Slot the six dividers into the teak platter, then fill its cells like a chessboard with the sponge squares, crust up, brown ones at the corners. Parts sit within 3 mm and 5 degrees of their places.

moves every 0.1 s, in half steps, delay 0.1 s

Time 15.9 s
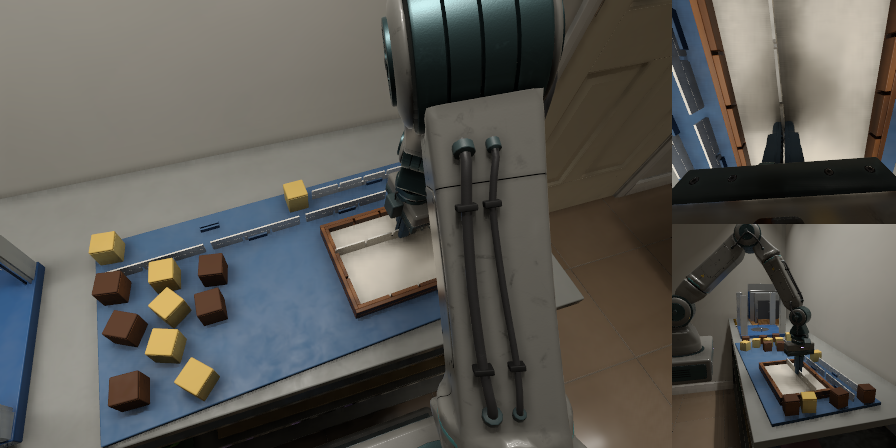C555 R538664359499600499533500406003e523534310

hold
hold
hold
hold
R500480500
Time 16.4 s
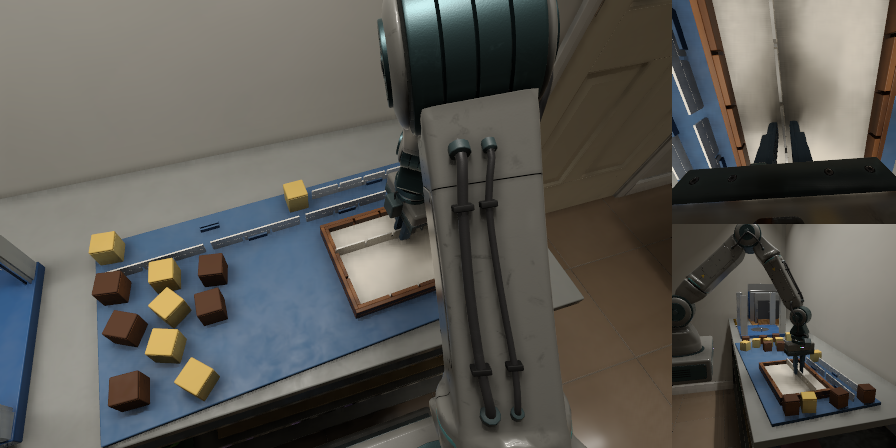C555 R538664359499600499533499406015e523534310

R500458500
R498430504
R495418512500500500506
R487426541
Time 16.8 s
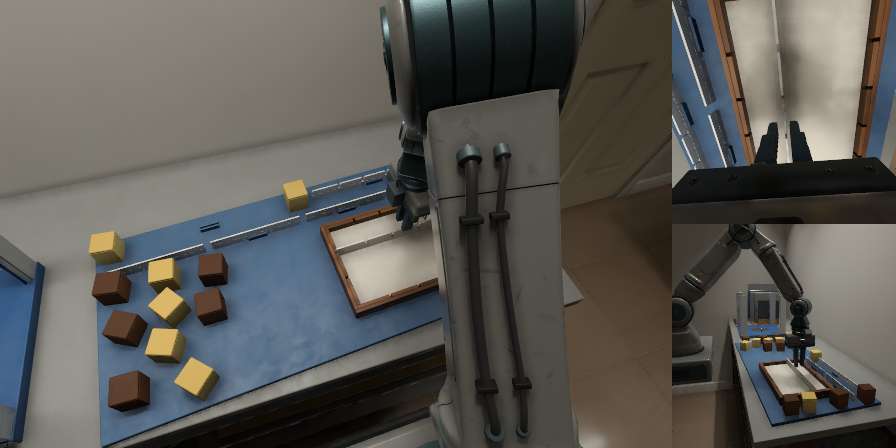C555 R538654359500600499533499406015e522530305

R477450570
R471476591
R469494598500498500500
R469504601
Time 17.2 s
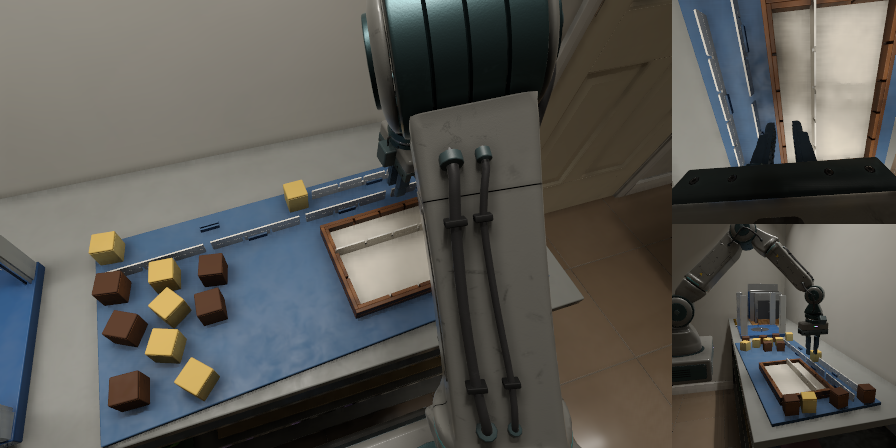C555 R533645374500600499533499406021e520531305

R469512598
R472530590
R478546575
R487554547
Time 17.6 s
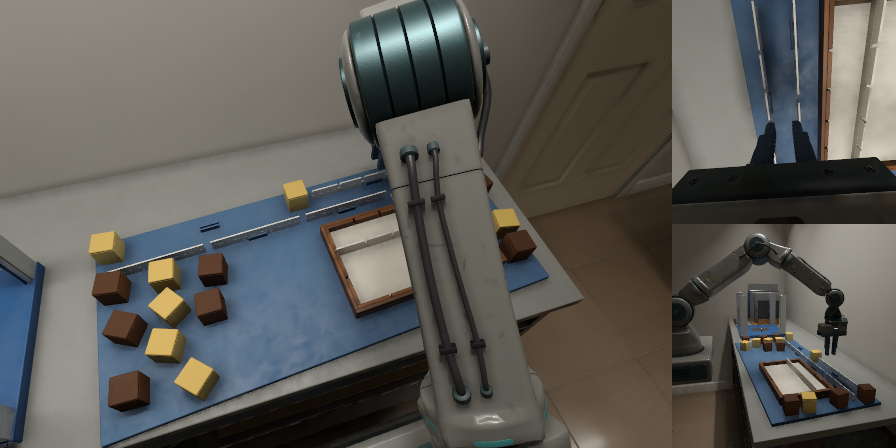C555 R527649394500600498534499406021e517544317

R492546522
R497526505
R500510500
hold
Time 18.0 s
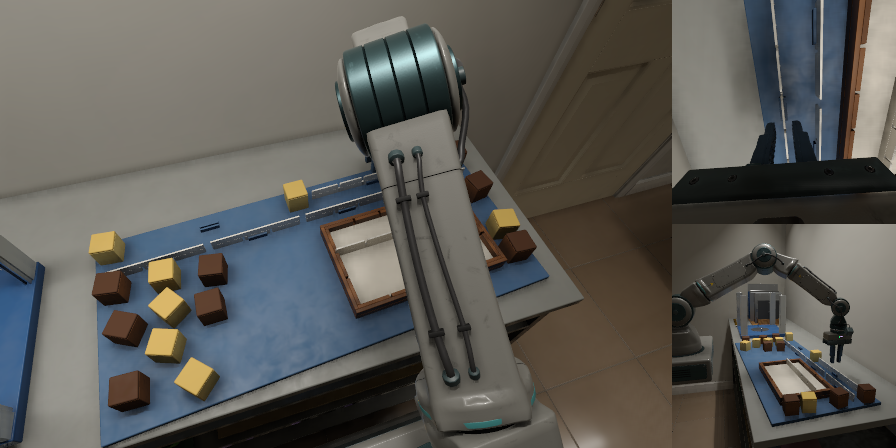C555 R525656398500600499533499406021e517554323

hold
R501514502
R501530502
R503542500
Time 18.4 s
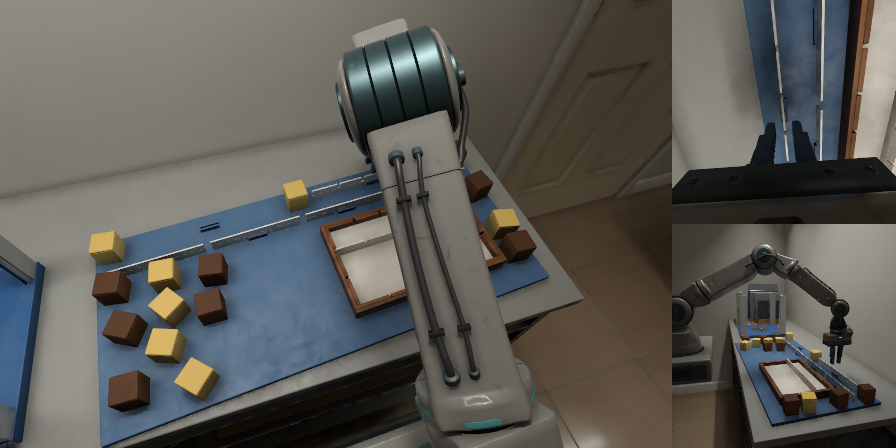C555 R526659398499600499533499406021e517554324

R503542500
R500536500
R500528500
R500514500
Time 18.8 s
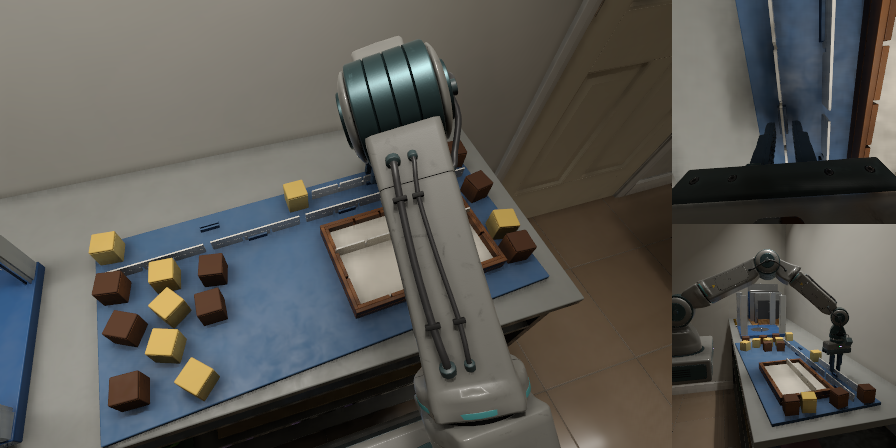C555 R526667398499600499533499406021e517559326

hold
hold
R497500500500500500480
hold
R500500500
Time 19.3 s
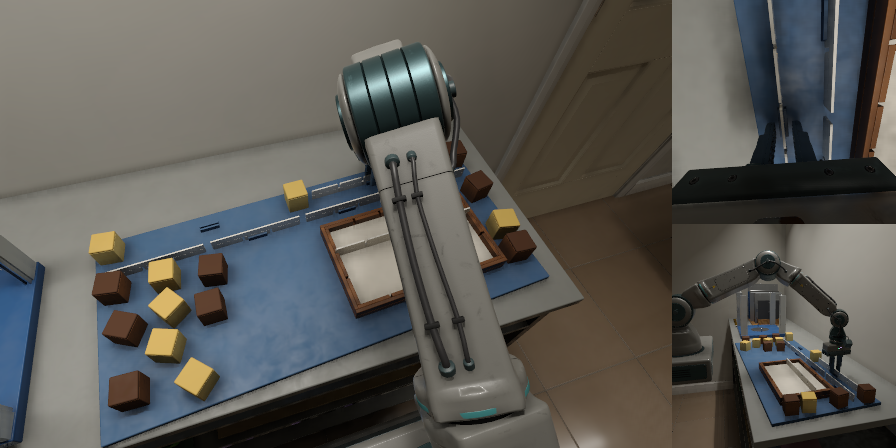C555 R526668398499600499533499406017e517560327

hold
hold
hold
R500480500
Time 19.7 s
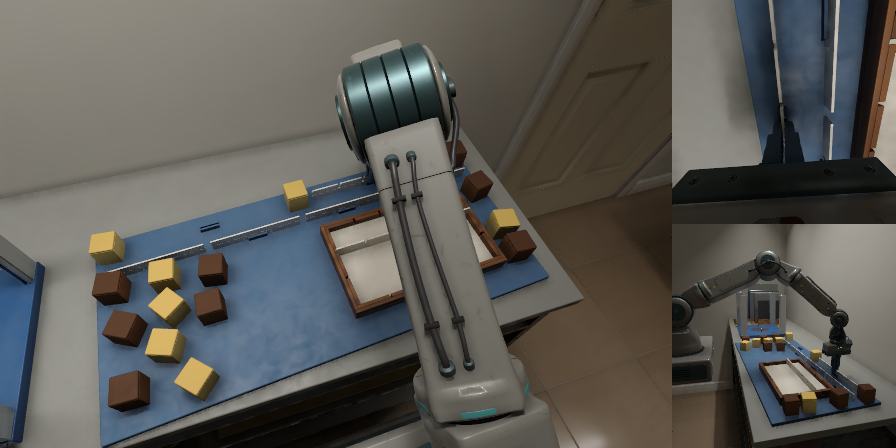C555 R526668398499600499533499406003e517560327

R502460496
R508438478
R516434453
R525450426
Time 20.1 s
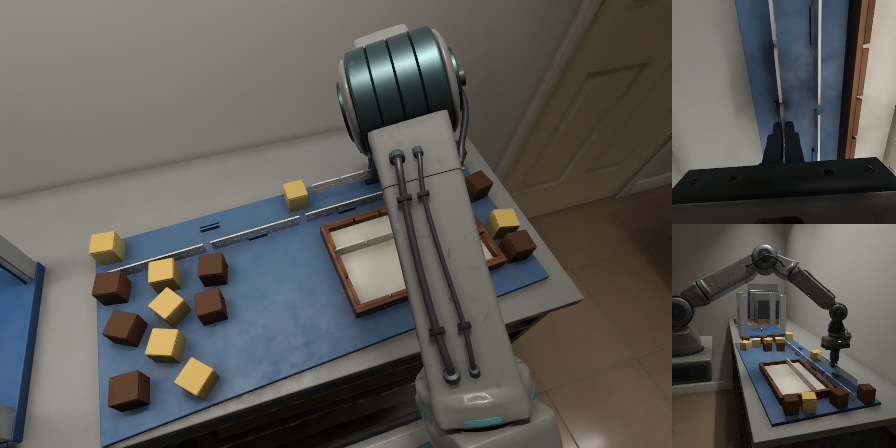C555 R526661397499600499533499406003e517554324

R531478405
R533494395
R535498394
R534498393
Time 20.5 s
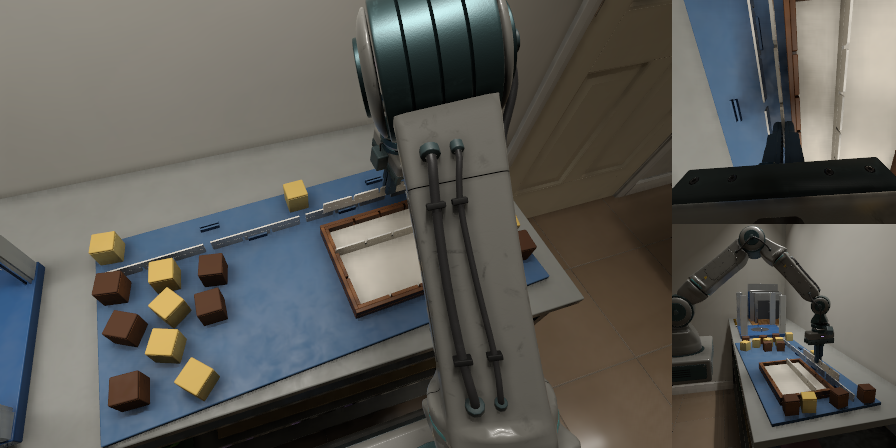C555 R533654376499600500534500406003e519539313

R535500394
R533504395
R533508401
R525514423
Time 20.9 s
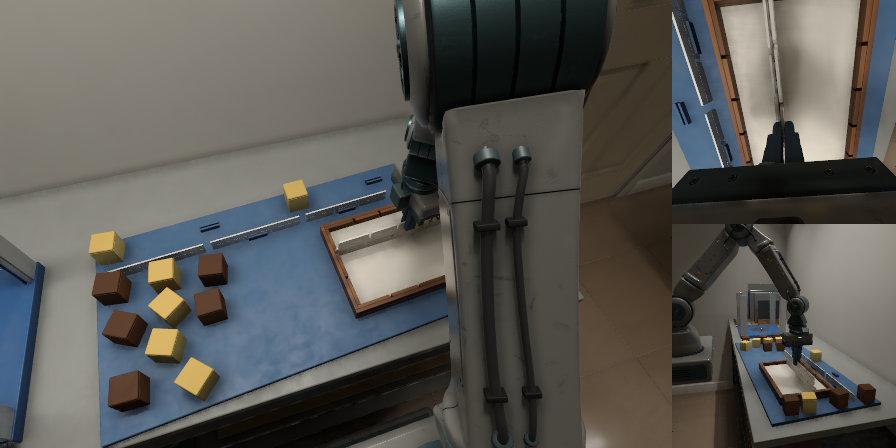C555 R540655354499600500534500406003e524528303

R517518448
R508514475
hold
hold
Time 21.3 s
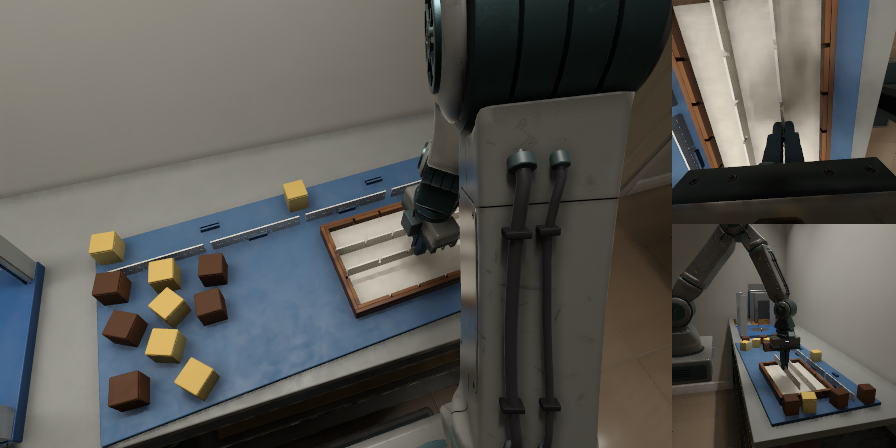C555 R543657344499600499534499406003e527525299

hold
R500508500
R500514500
R500516500
R501512502
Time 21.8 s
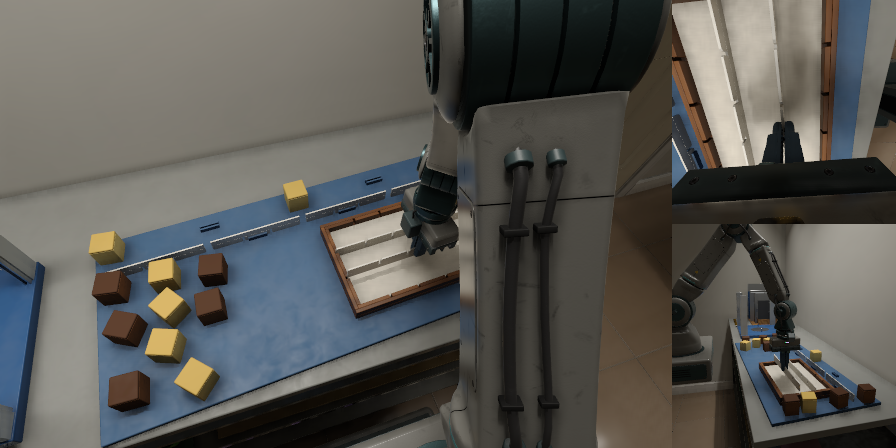C555 R543659344499600499534499406003e527526301

R500508503
hold
R498504504
R499504506
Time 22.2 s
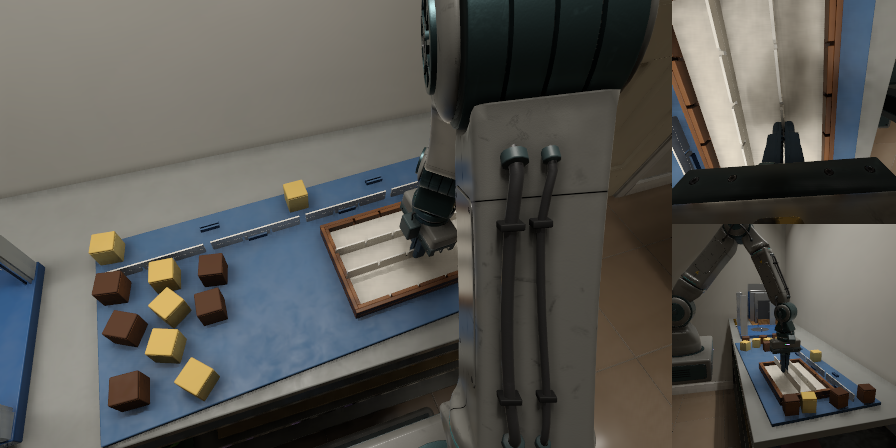C555 R543660345499600499534499406003e527527302

R499504506
hold
R498502501
R500504497
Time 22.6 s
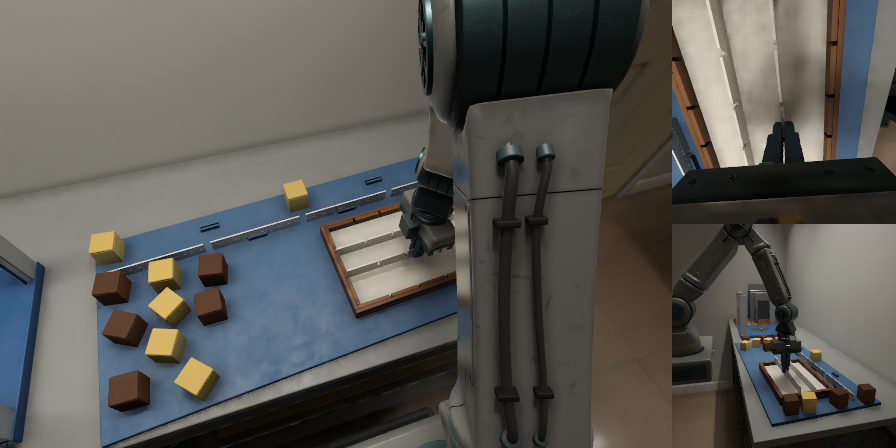C555 R543661345499600499533499406003e527527303

R500508497
R500512500
R500514500
R500512500
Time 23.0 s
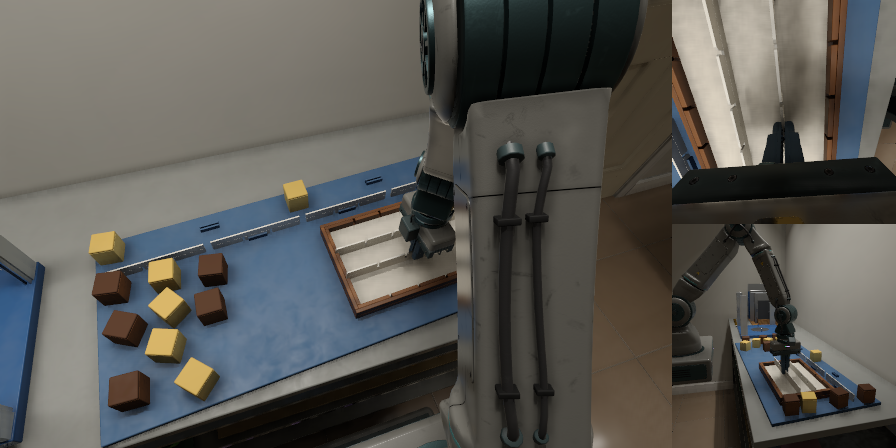C555 R543663345499600499534499406003e527528304

R500506500
hold
hold
hold
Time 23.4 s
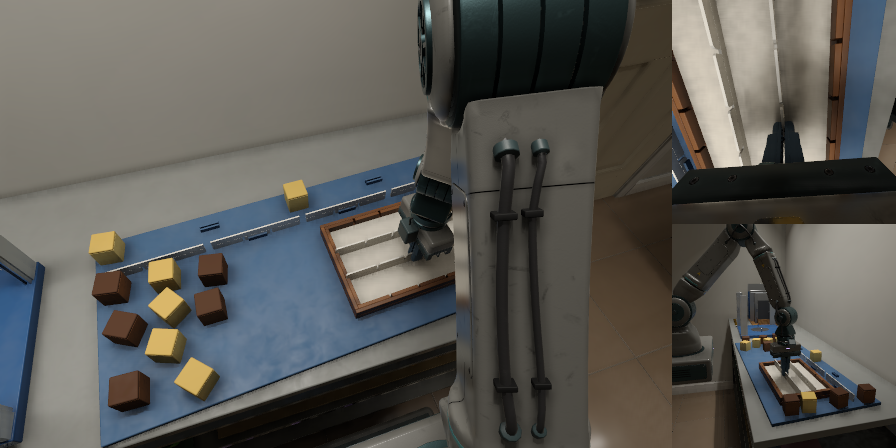C555 R543664345499600499534499406003e527529305

R500500500500500500512
hold
hold
R500498500
hold
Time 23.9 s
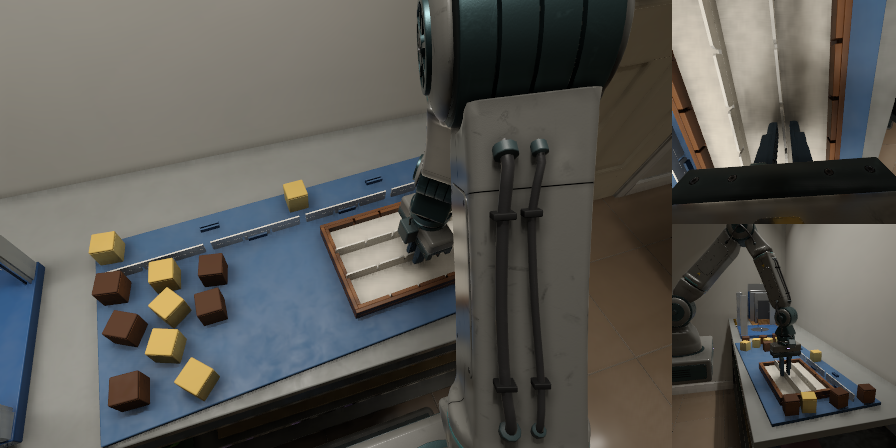C555 R543664345500600499534499406015e527529305

hold
hold
R500480500
R497456500
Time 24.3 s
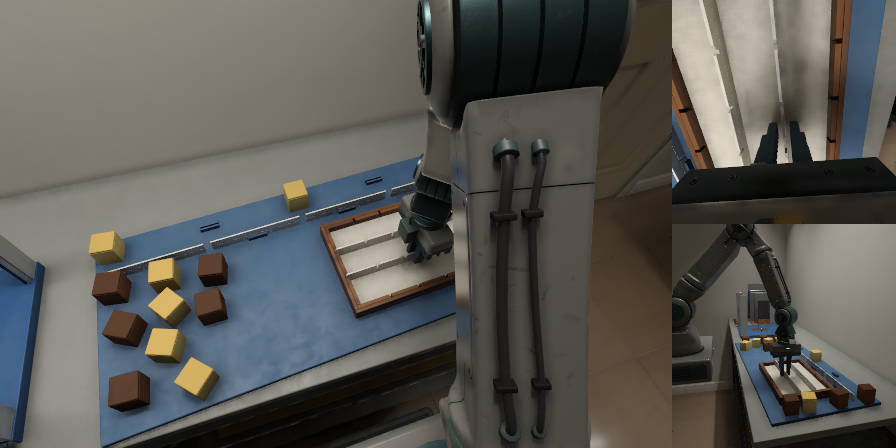C555 R543664345499600499534499406015e527529305

R487430500
R473420504500500500506
R440440512
R411470518
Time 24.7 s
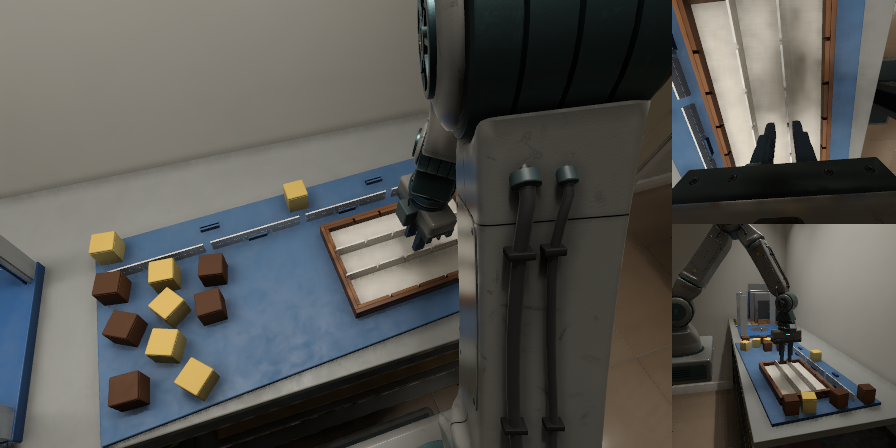C555 R539649346499600500534500406020e525522295

R394492522
R391500522
R391502519
R391500519
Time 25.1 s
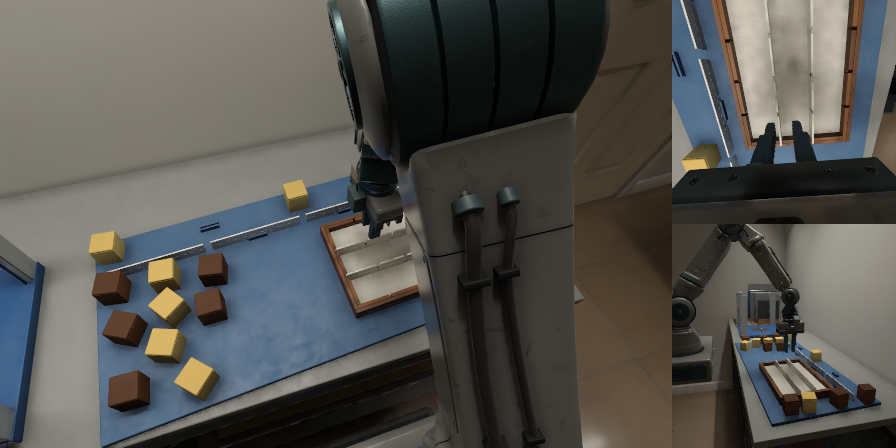C555 R517648350500600499534499406021e515523292

R393500520
R393500520
R393500520
R393500520
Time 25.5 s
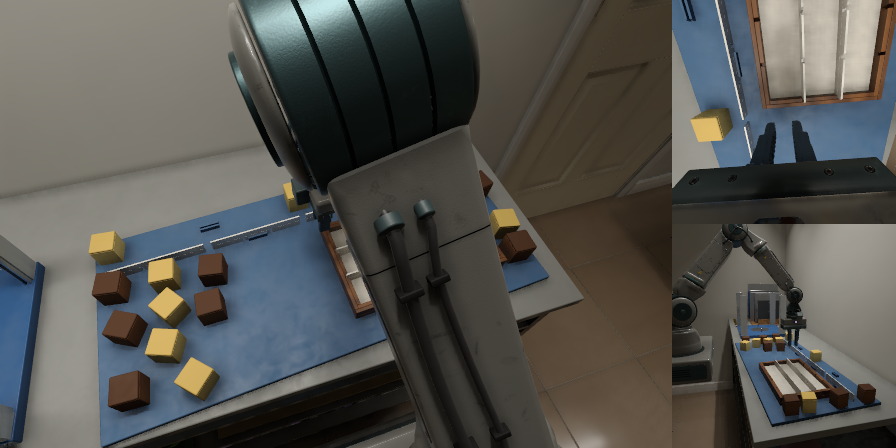C555 R495648354500600499533499406021e504527292

R394500522
R396504521
R399518518
R407532516
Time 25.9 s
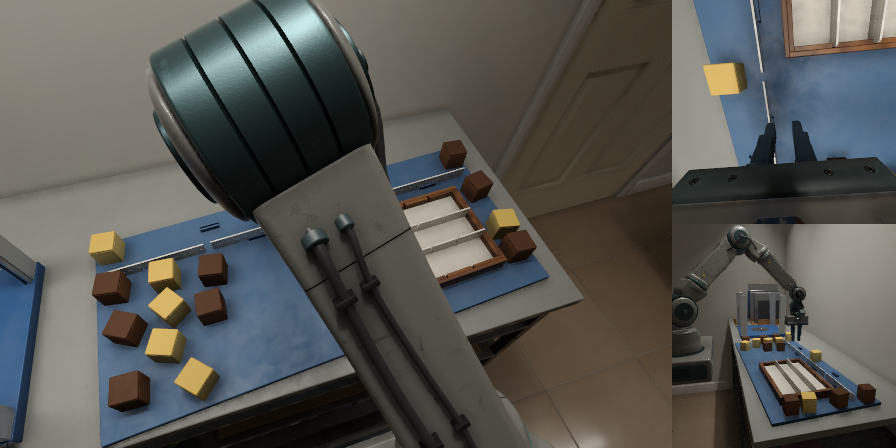C555 R473648358500600499533499406021e493533293

R438542512
R468540505
R491526502
R498510501
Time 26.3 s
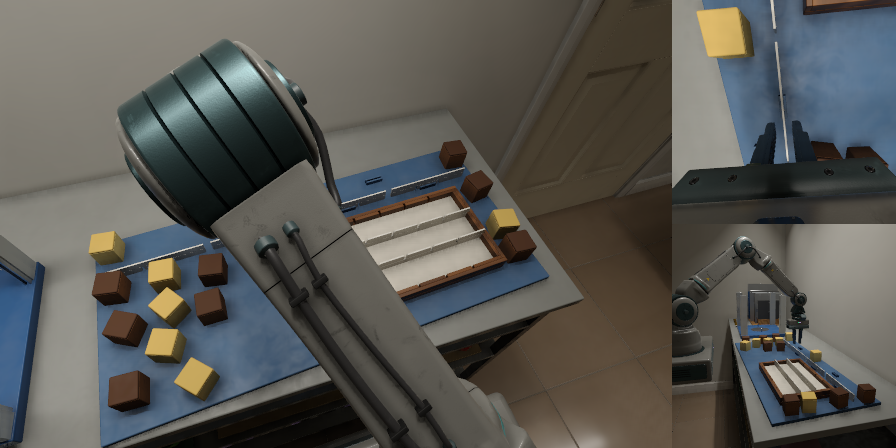C555 R461656360500600499533499406021e485542296

hold
hold
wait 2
R502514499
R502528499
